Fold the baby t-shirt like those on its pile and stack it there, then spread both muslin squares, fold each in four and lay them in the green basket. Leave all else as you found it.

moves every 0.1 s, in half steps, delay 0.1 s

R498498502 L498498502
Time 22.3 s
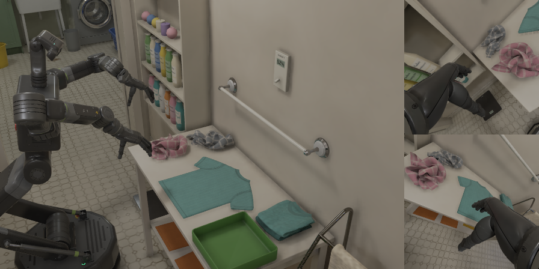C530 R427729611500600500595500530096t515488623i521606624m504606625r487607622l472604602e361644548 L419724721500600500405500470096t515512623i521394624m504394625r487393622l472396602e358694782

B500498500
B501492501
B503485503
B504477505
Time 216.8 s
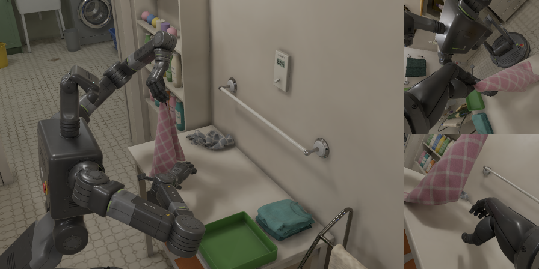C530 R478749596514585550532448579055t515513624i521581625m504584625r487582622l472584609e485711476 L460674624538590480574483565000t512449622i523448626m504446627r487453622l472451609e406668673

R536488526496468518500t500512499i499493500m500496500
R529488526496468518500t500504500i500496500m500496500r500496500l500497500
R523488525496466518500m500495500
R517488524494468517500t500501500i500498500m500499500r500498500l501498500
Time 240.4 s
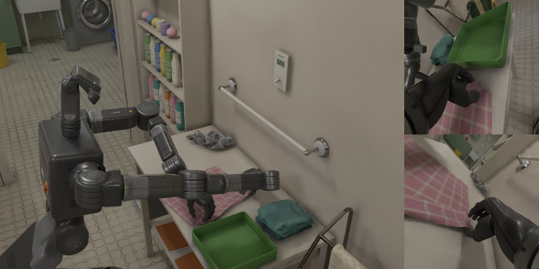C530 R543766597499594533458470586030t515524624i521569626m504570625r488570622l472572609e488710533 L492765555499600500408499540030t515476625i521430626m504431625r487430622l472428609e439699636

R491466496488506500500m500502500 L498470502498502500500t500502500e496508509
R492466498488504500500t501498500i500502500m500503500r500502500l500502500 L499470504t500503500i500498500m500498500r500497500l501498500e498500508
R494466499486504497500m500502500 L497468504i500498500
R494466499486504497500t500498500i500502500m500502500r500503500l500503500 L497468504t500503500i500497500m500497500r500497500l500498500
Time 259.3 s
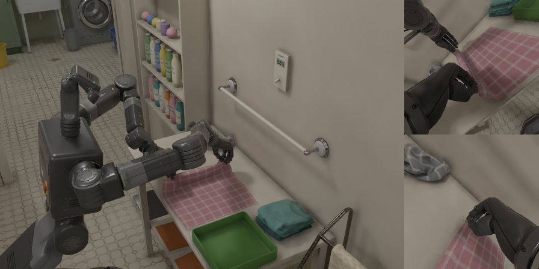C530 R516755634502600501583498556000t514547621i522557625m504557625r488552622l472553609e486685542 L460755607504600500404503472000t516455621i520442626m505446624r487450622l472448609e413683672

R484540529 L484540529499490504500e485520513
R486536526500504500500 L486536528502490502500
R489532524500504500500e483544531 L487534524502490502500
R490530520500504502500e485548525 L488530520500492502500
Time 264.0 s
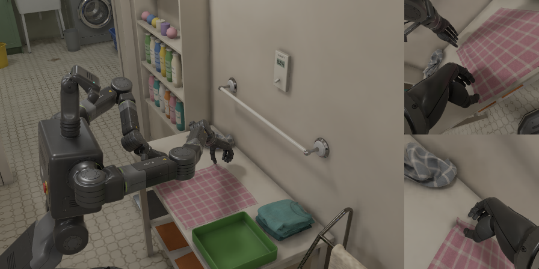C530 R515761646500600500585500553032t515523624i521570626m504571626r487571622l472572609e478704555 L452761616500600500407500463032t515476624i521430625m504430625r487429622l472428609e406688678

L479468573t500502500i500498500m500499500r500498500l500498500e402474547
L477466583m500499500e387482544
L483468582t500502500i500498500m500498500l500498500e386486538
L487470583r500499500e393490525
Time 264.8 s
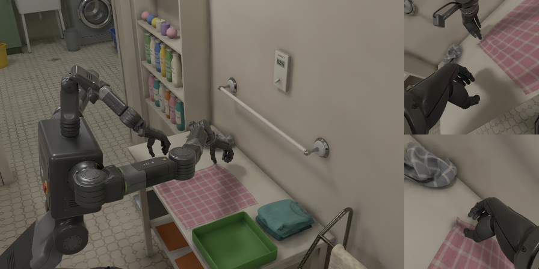C530 R515761646500600500585500553032t515523624i521570626m504571626r487571622l472572609e478704555 L447751648500600499407500463038t515480624i521427625m504426625r487426622l472424609e368683690

L503492576
L506496577
L510496578m500499500e472500498
L517498575500502500500e482498498
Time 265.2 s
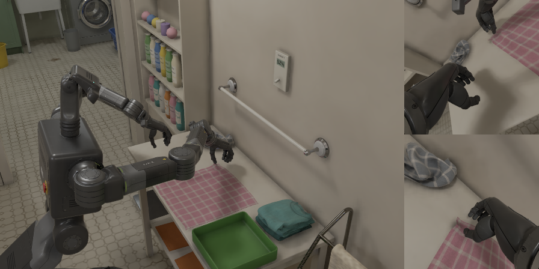C530 R515761646500600500585500553032t515523624i521570626m504571626r487571622l472572609e478704555 L448750667500600499407500463041t515481624i521425625m504425625r487425622l472423609e354685690

L523496578t500501500i500499500r500499500l500499500
L526498579
L531498578m500499500
L535500579
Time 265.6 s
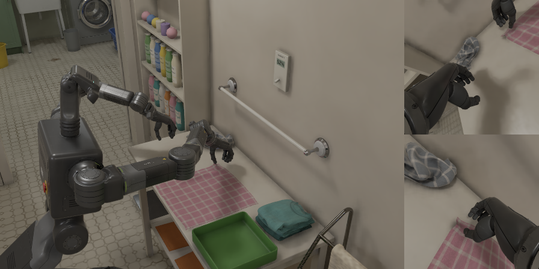C530 R515761646500600500585500553032t515523624i521570626m504571626r487571622l472572609e478704555 L453750681500600499407499464042t515482624i521425625m504425625r487424622l472422609e354685690

L539500580t500501500i500499500r500499500l500499500
L545500579e543490501
L549500578502502498500t501501500m500499500e553488499
L553500580
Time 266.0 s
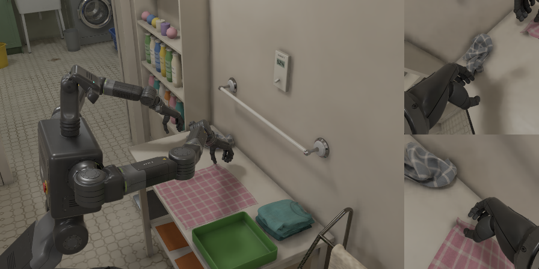C530 R515761646500600500585500553032t515523624i521570626m504571626r487571622l472572609e478704555 L462751698500600499407499464043t514482624i521424625m504424626r487423622l472421609e360684690

L540500561
L521498529t500501500
hold
hold
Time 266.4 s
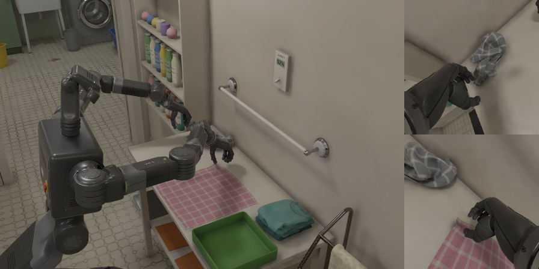C530 R515761646500600500585500553032t515523624i521570626m504571626r487571622l472572609e478704555 L469751709500600499406500465045t515483624i521424625m504423626r487423622l472421609e370684690

hold
hold
Lt500503501i499495501m500504498r500501499
Lt500512502i498486502m501520487r501513494l501505500
R498496498 Lt500521500i496481500m501528471r502531477l504523492
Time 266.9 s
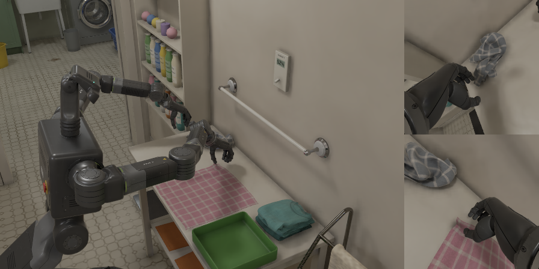C530 R515761646500600500585500553032t515523624i521570626m504571626r487571622l472572609e478704555 L468751709500600500406500465047t515486625i521420626m504426624r487425621l472422609e370684690

Lt500523498i495478497m502526459r502533459l507538472
Lt500517497i496485497m501512466r499521457l505530457
Lm501504484r501505471l503514464
Lm501501494r500500487l501502482
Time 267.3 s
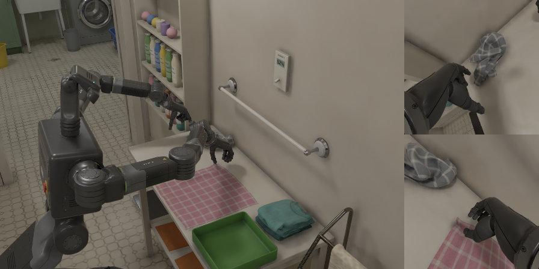C530 R515761646500600500585500553032t515523624i521570626m504571626r487571622l472572609e478704555 L468751709500600500406500465070t515511623i515395624m506456579r489461574l478461573e370684690

Lm500500496r500499496
Lr501500498l501500498
R497494495500496498500 L502496498502506500500t500495501i500504501l500499496
R493486492503492496500 L506494499504518501500l500499497
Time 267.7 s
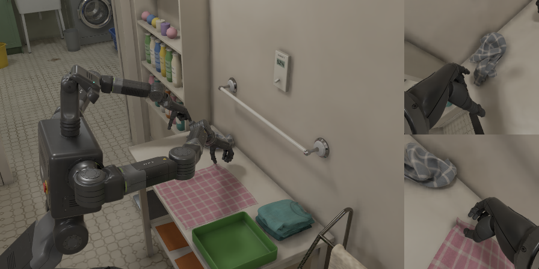C530 R515761646500600500585500553032t515523624i521570626m504571626r487571622l472572609e478704555 L468751709500600500406500465072t515512623i515395624m506456575r490460567l479462563e370684690

R490478488505488495500m500499500 L512492500506528499500t500491501i500508501
R487476485505484495500 L514492501508532500500t500495501i500506501
R485478483505484495500 L514492503508532500500t500488502i500513502m500500498r500499498l500500498
R484480480505484495500 L512494502508532502500t500496500i500504500m500501500r500499500l500500499
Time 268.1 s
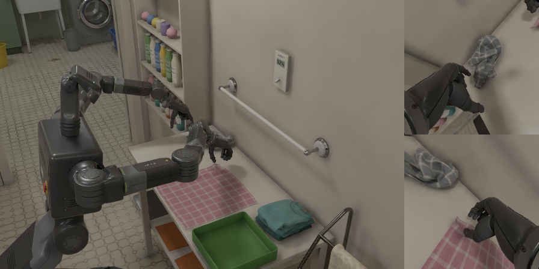C530 R513758644503600502580496559032t515523624i521570626m504570626r487571622l472572609e482703549 L471750710500600504402501481059t515504624i515403625m506456574r490460566l479461560e371685690

R480480477505484495500t500501500i500499500r500499500 L512494500508532500500t500493499i500506499m500500501l500500501
R479480475505484495500 L510496500508532500500t500494499i500506499m500500501r500500501l500500501
R479482475506484493500e518488465 L510496502508532500500t500490500i500511500
R479484475505484495500 L510498502508532500500t500496500i500505500
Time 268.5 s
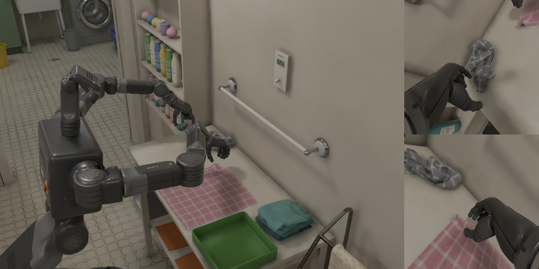C530 R510754641507600506573491568031t516524624i521569626m504570626r487570622l472572609e486702541 L473750711501600509400501504045t515495624i515413625m506456574r490459566l478461560e375688690

R477484475505486495500 L510498500508532500500t501489499i501511499m500500497r500500498l501500498
R476484470507486495500 L510498502506534499500t500499500i500503500m501500500r500501500l501500500e527512495
R472486468507488495500 L510500502505534497500t500495500i500505500m500500501e530510494
R470486465507488495500 L510504502505534497500t499497500i499503500r500500501l500500501e530516492
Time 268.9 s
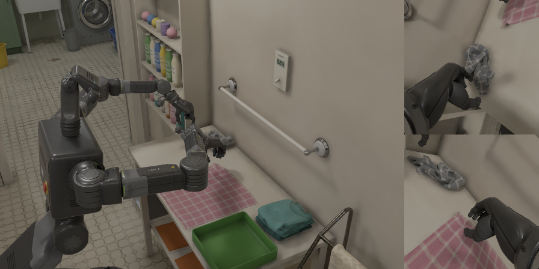C530 R505751636510599512565485575030t516524624i521569626m504570626r487570622l472572609e490700532 L476750712504599513404500527030t516485624i516424625m506456573r490460565l479461559e379690689

R467488464507488495500 L510506502507534497500t500491500i500505500
R465490460507488495500 L508510502505536497500t500496500i500504500
R464488458508486493500 L510510502505536497500t500496500i500504500
R460488455508486493500 L507512504505534497500t500496500i500504500
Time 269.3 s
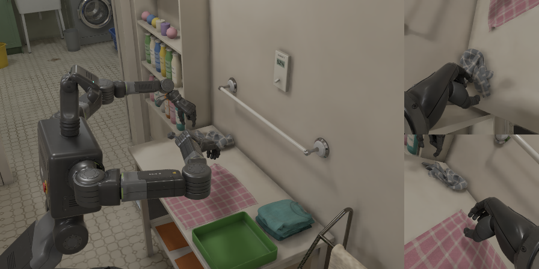C530 R498749628513597518556477579030t516524624i521569626m504570626r487570622l472572609e492700519 L479752713511598515415501553022t515479624i515428625m506456574r491460566l479461560e387695687

R457490452509488496500 L508514502506534499500i500504500
R457492450509488496500 L508514502506534499500t500496500i500504500
R466494458507490497500e501504457 L508510500505528497500t500495500i500504500
R480494477502494498500e502494480 L502506498502516498500t500498500i500502500
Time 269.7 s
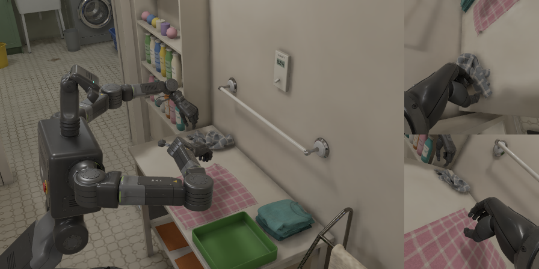C530 R490747618515595526548470583030t516524624i521569626m504570626r487570622l472572609e493703508 L481756714516598515430500572016t515475625i515432625m506456574r491460566l479461560e397699683

R493496492 Lt500491498i501509498m500500498r500500498l500500498
Lt499499500i499501500m501500500r499500500l500501500
Lt500496499i500503499m500500499l501500500
Lt500502501i499497501m500500501r500500501l500500501
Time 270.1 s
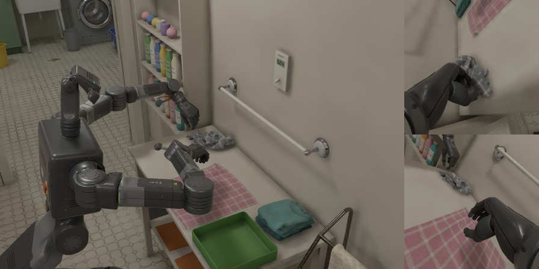C530 R488747617515595526546470583030t516524624i521569626m504570626r487570622l472572609e493702508 L481756714517597515434500575008t515470624i516437625m507457574r490460566l479461559e398700682

hold
hold
L499494496
R498500498
hold
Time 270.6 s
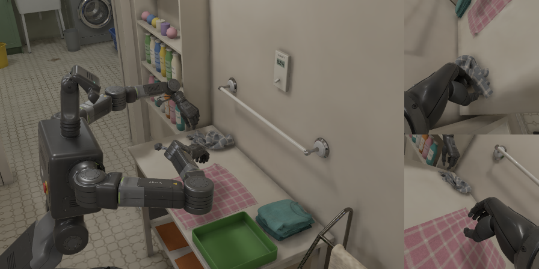C530 R488747617515595526546470583030t516524624i521569626m504570626r487570622l472572609e493702507 L481756714517597515433500575010t515471625i515435626m506457574r490460566l479461560e398700682

hold
hold
L499510496
L499524496
L497532495
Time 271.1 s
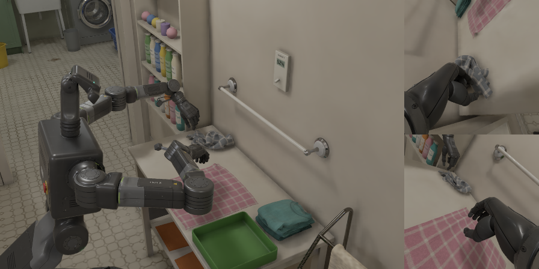C530 R488747617515595526546470583030t516524624i521569626m504570626r487570622l472572609e493702507 L481758714517597515433500575010t515471625i515435626m506457574r490460566l479461560e398700682

L497532495
L499530496
L499528496
L499520496
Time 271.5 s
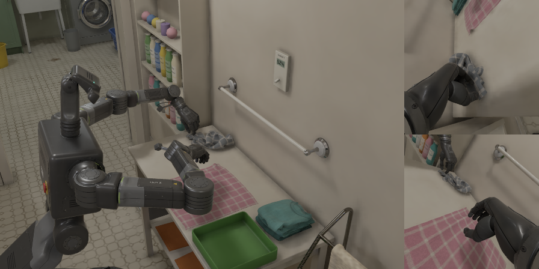C530 R488747617515595526546470583030t516524624i521569626m504570626r487570622l472572609e493702507 L481765713517597515433500575010t515471625i515435626m506457574r490460566l479461560e399704682

L499512496
L499506496
L498504498
L498502498
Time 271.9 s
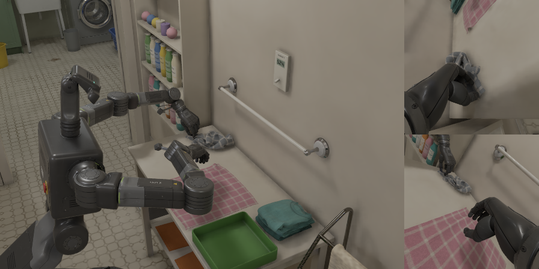C530 R488747617515595526546470583030t516524624i521569626m504570626r487570622l472572609e493702507 L481768713517597515433500575010t515471625i515435625m506457574r490460566l479461560e399706681

hold
R500498498
Lt500496499i500502499
L499500496t501492498i501507498m500500498r500500498l500499498
Lt501487497i502511497m500500497r500500497l501500497
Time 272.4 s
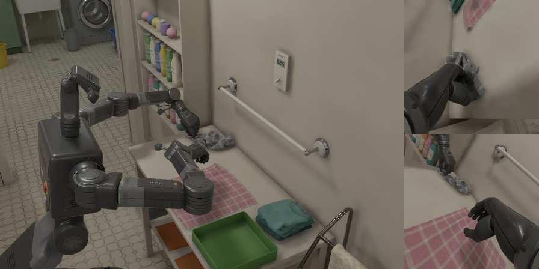C530 R488747617515595526546470583030t516524624i521569626m504570626r487570622l472572609e493702508 L481768713517597515433500575007t515469624i515437625m506457574r490460566l479461560e400706681

Lt502483494i503516494m500500497r500500497l501500497
Lt502483494i503516494m500500497r500500497l501499497
L499496496t501486494i502514495m500500497r500500497l501500498
Lt501486494i502513494m500500497r500500497l500500498
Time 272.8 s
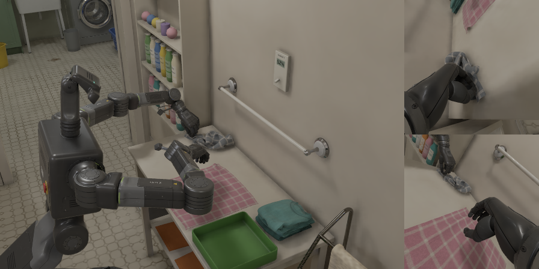C530 R488747617515595526546470583030t516524624i521569626m504570626r487570622l472572609e493702507 L481769713517598515433500575000t516457621i517448622m507456569r490460562l479460555e400706681

L501496496t502482492i503517492m500500497r500500497l500500498
L501496496t502483493i503516493m500500497l500500498
Lt502485494i503514494m500500497r500499497l500499498
L499496496t499507503i498493503m500500508r500500507l500501506
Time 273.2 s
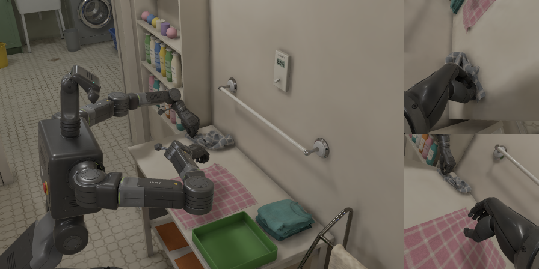C530 R488747617515595526546470583030t516524624i521569626m504570626r487570622l472572609e493702507 L482769713517597515433500575000t516457621i520448623m507456566r491460558l479460553e400706680

Lt499500501i496499501m500500507r500500506l500501506
Lt499505502i493494502m500500507r499500506l500501506
Lt500500501i498498501l500500502
L501498496t501492498i501507498m500500499r500499500l500499499
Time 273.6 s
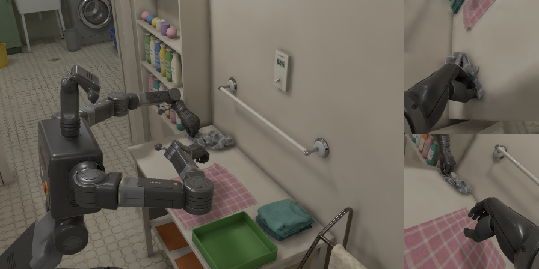C530 R488747617515595526546470583030t516524624i521569626m504570626r487570622l472572609e493702507 L482768713517597515433500575000t515460624i517445624m507457574r490460565l479461559e400706681

L501498494t502480492i503517492m500500497r500500497l501500497
Lt503472486i505525486m500500497r500500497l501499497
Lm500500497r500500497l501499497
Lm500500497r500500497
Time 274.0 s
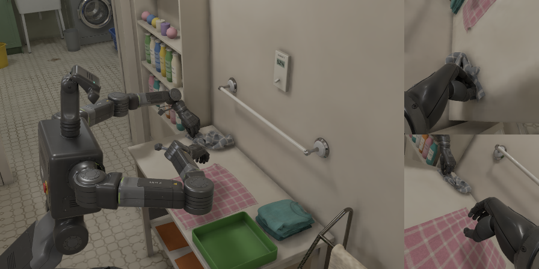C530 R488747617515595526546470583030t516524624i521569626m504570626r487570622l472572609e493702507 L482769712517598515433500575000t514456623i517448624m507457571r490460563l479460556e400706680

Lm500500497l500500498
Lm500500497r500500497l500500498
Lt501502502i499496502m499500506r500500506l500501505
Lt501500502i499499502
hold
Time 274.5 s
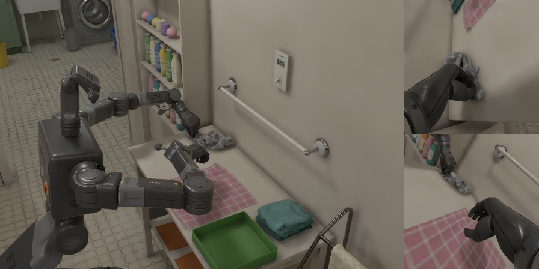C530 R488747617515595526546470583030t516524624i521569626m504570626r487570622l472572609e493702507 L482768712517597515433500575000t514458624i516446625m506457571r490460563l479461557e400706681

Lt501495500i501503500
Lt501494499i501505499
hold
L499498496i501505499
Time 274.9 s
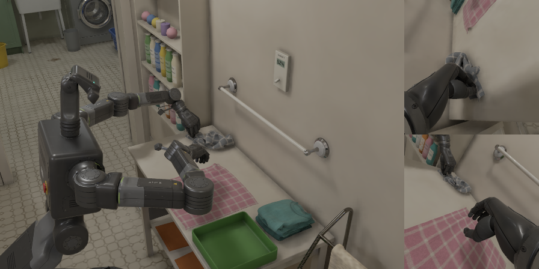C530 R488747617515595526546470583030t516524624i521569626m504570626r487570622l472572609e493702508 L482768712517597515433500575000t514458626i517447626m506457574r490460566l479461560e400706681

L495492497i501505499
L492486498t501493497i500506498e491486504
L492480498t503481493i503518493m501500497r500500497l500500498
L492474498t504470486i505528485
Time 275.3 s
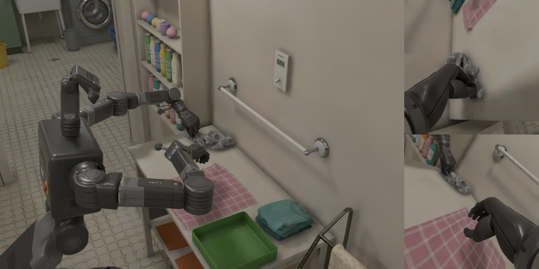C530 R488747617515595526546470583030t516524624i521569626m504570626r487570622l472572609e493702508 L481768713517598515433500575000t514458625i517447626m506457574r490460566l479461560e399705681

L488472498t505467484i507532483m500500497r500500497l501500497
L486466497m500500497r500500497l501499497
L486464497i506530483m500500497r500500497
L487466495t505486495i502513495m500500497r500500497l500500498
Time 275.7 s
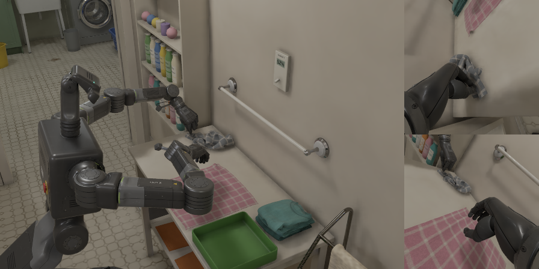C530 R488747617515595526546470583030t516524624i521569626m504570626r487570622l472572609e493702507 L479762713517597515433500575000t511456624i517450625m506456570r490460563l479461556e395702684

L491478496m500500497r500499498l500499498
Lt504489496i502511496m500500497r500499498l500499498
L498496498t503494497i501506498m500500497r500499497l500499498
Lt503497498i501502499m500499498r499499498
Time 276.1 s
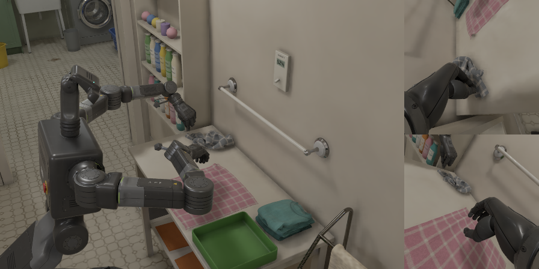C530 R488747617515595526546470583030t516524624i521569626m504570626r487570622l472572609e493702507 L478758712517597515433500575000t512458625i517449625m506456566r490459559l479459554e392700685

Lt502499499i501499500m500500502r500500502l500501502
Lt502499499i501498500m500500505r500501505l500501504
Li500497501m500501507r500501506l501501505
Lt501497499i500498501m500500505
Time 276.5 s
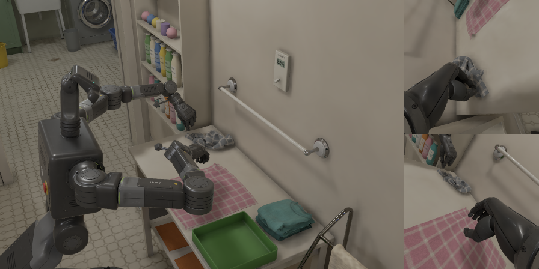C530 R488747617515595526546470583030t516524624i521569626m504570626r487570622l472572609e493702507 L478758713517597515433500575000t513461625i518450625m506456567r490459560l478460555e392700685

Lt501494498i500501499
L498498498498500498500t501493498i500504498
L493498505491496492500t501497499i500501499
L485498513485492485500t501502500i500497501m500500501r500500501l500500501
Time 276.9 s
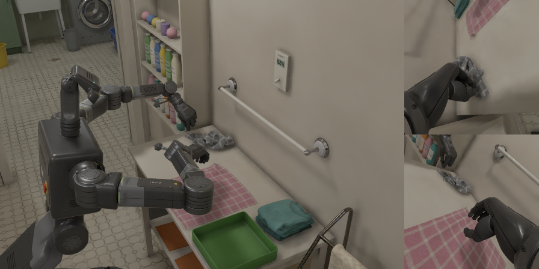C530 R488747617515595526546470583030t516524624i521569626m504570626r487570622l472572609e493702507 L478758712517597514433501575000t513459624i518449625m506456572r490460564l479460558e392700685

L482500517482490480500t501509500i499491501m500500502r500500502
L485500515480490479500t501505500i500494500
L487502514480490479500t500508500i498492499l500501501
L490504510480492479500t500503501i499497500
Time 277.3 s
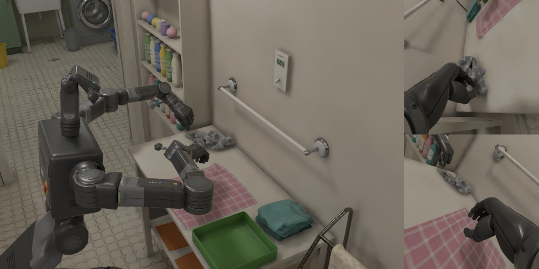C530 R488747617515595526546470583030t516524624i521569626m504570626r487570622l472572609e493702507 L475758716529596504430518569001t514465624i517442626m506456574r490460566l479460559e387704686

L490506508480492479500t500507500i498493500e495540493
L491504506480490479500t501503500i499496500e495542493
L493506505480490479500t501506500i499493500e496542491
L494506501482492480500
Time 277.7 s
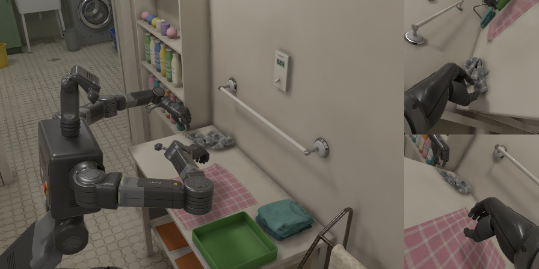C530 R488747617515595526546470583030t516524624i521569626m504570626r487570622l472572609e493702507 L474760718543590492430538560010t514471624i515435626m506456574r490460566l479461560e385712686

L498510498488494487500
L501508496i500499500
L504510493
L501512494e519516490
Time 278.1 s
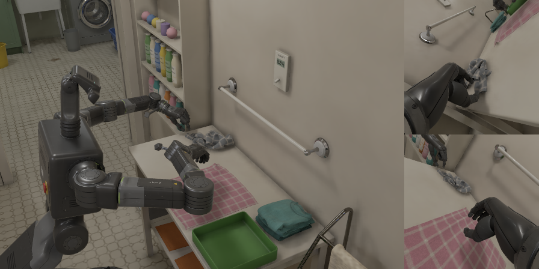C530 R488747617515595526546470583030t516524624i521569626m504570626r487570622l472572609e493702507 L474762718552585486432550553016t515475624i515431626m506456574r490460566l479461560e385717684

L504514493
L504516491
hold
L501500496
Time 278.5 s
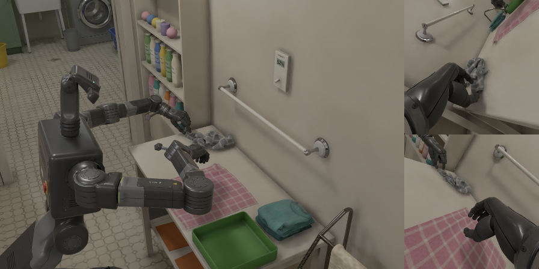C530 R488747617515595526546470583030t516524624i521569626m504570626r487570622l472572609e493702507 L475766717551585486431550553016t515475624i515431626m506456574r490460566l479461560e387720682

hold
hold
hold
L504496493
L506496489
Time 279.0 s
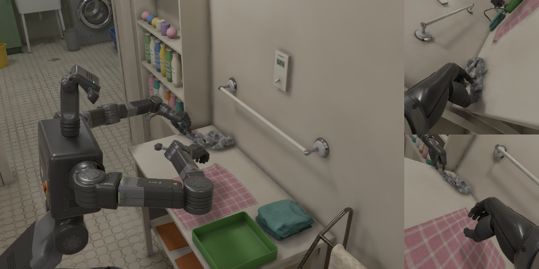C530 R488747617515595526546470583030t516524624i521569626m504570626r487570622l472572609e493702507 L475766717551585487432550553016t515475624i515431626m506456574r490460566l479461560e387720682

L509496488
L508496489
L511496488
L510496490
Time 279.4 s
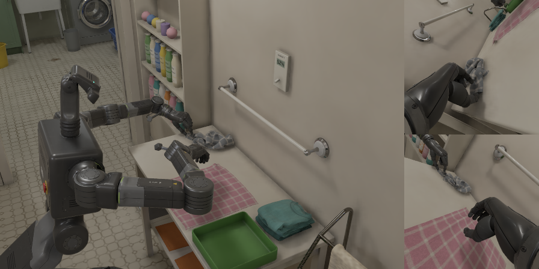C530 R488747617515595526546470583030t516524624i521569626m504570626r487570622l472572609e493702507 L477766715551585486431550553016t515475624i515431626m506456574r490460566l479461560e387720682

Li500501500
L501496496
hold
hold
L497498495503506505500t500498500i500503499
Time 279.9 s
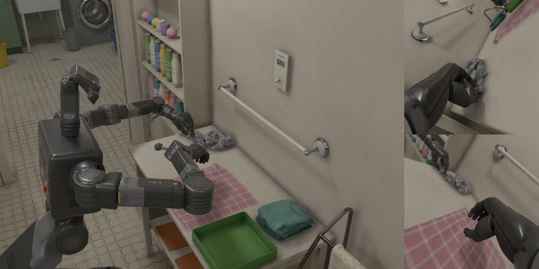C530 R488747617515595526546470583030t516524624i521569626m504570626r487570622l472572609e493702507 L479766714551585486432550553016t515475624i515432626m506456574r490460566l479461560e388720682

L495500497507512508500t501493499i501508498m500500499r500500499l500499499
L495500497510514510500t500496500i500504500m499500500r500501500l500499500
L495500497510512510500t500495499i500504499m500500499r500500499
L496498497507510508500t501487496i502512496m500500497r500500498l501500498
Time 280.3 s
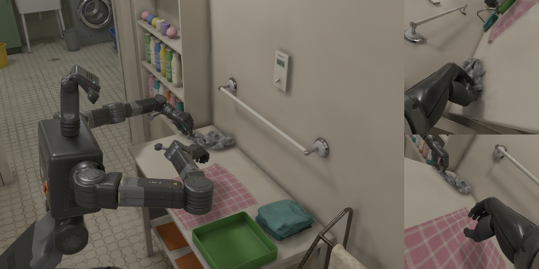C530 R488747617515595526546470583030t516524624i521569626m504570626r487570622l472572609e493702507 L478767714546588487433544561009t515470624i516437625m506456574r490460566l478461559e394718680

L497496495503506505500t500498501i500502501m500500501r500500501l501500500e563478474
L495496495502504502500t499501502r500500501
Lt499502502i499497502m500500502e491502504
L492498498t500497500i500503500
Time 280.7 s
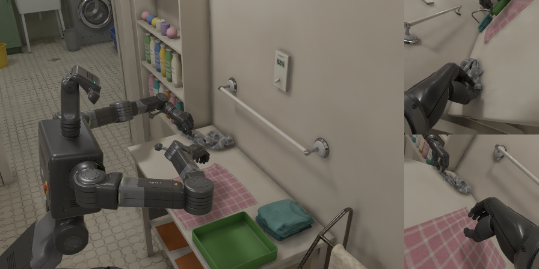C530 R489747617515595526546470583030t516524624i521569626m504570626r487570622l472572609e493702507 L477767715543590487435540564003t515467624i516440626m506456574r490460566l479461559e404714677

L492498498t501490497i501510497m500500498r500500499l500500499
L495496497t502480492i503520492m500500497r500500497l500500497
L495496495t503472487i505527486m500500497
L495498495m500500497r500500497l500500497
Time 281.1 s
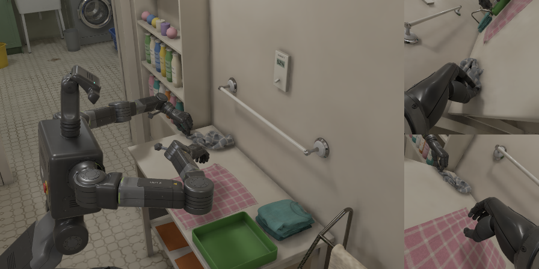C530 R488747617515595526546470583030t516524624i521569626m504570626r487570622l472572609e493702507 L476767715543590487435540564000t516461623i516446624m506456572r490460564l479460557e402714678

Lm500500497r500500497
Lm500500497r500500497l501499498
Li505526486m500500497r500500497l501499498
Lt503474487m500500497r500500497l500499498
Lm500500497r500499497l500500498
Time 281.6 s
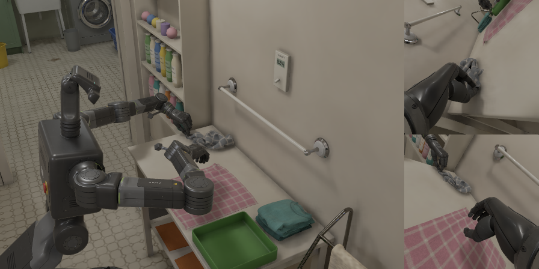C530 R488747617515595526546470583030t516524624i521569626m504570626r487570622l472572609e493702507 L476767715543590487435540564000t516460623i517446624m506456567r490460559l479459554e401715678

Lm500500497l500500498
Lm500500497l500499498
Lm500499498r499499499
hold
Lm500499499r500498499
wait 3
